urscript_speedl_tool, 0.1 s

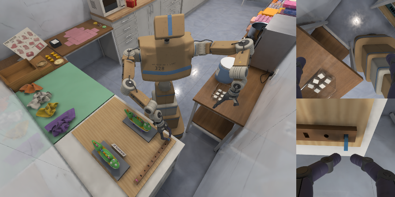R 85 1033 428, 39 86 -32, 65 0 76, 14, tips 0 -16 146, 0 15 146. L 492 873 587, 0 100 0, -100 0 -9, 126, tips 0 75 146, 0 -74 147. Base. Camera 1915, -5 79 61, 100 7 0

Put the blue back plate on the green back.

speedl(in_tool([0.016, -0.001, 0.023, 0.00, 0.00, 0.00]), a=5) # right
rq_move(226) # right
set_thumb([0.000, 0.000, 0.000]) # right
set_index([0.000, 0.000, 0.000]) # right
speedl(in_tool([0.000, 0.000, 0.000, 0.00, 0.00, 0.00]), a=5) # left
rq_move(0) # left
set_thumb([0.000, 0.000, 0.000]) # left
set_index([0.000, 0.000, 0.000]) # left
set_base([0.000, 0.000, 0.00])
